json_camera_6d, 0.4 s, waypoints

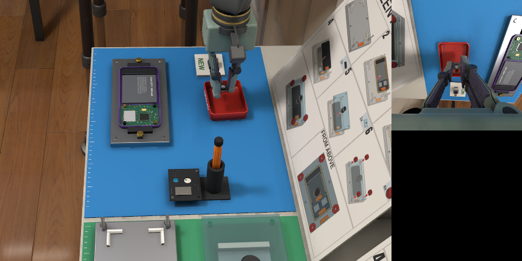R 51 -87 1187, -5 69 72, -99 7 -13, 15. Camera 851, 5 -69 -72
{"arm": {"position": [0.051, -0.087, 1.187], "rotation": [0.139, 0.720, -0.680, -0.989, 0.068, -0.131], "gripper": 0.015}}

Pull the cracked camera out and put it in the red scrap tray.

{"arm": {"position": [0.056, -0.084, 1.192], "rotation": [0.142, 0.722, -0.678, -0.989, 0.069, -0.134], "gripper": 0.008}}
